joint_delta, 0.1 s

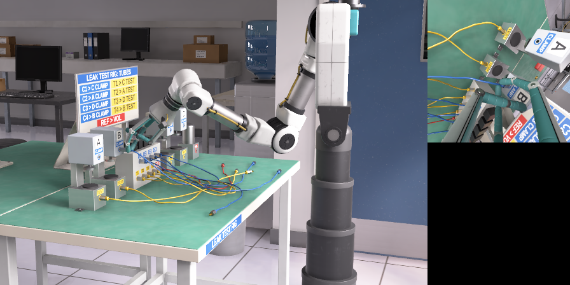R joints 20 5 -38 107 -14 -90 44, 638 -77 160, 66 -10 -74, 73 -12 67, 34, tips 0 53 154, 9 4 199, -6 3 198. Torso joints 467. Base. Camera -21 1854 562, 19 -96 -18, -98 -20 0

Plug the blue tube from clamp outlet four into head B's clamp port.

R500500500500500500500497t500500500i483493493m512495496
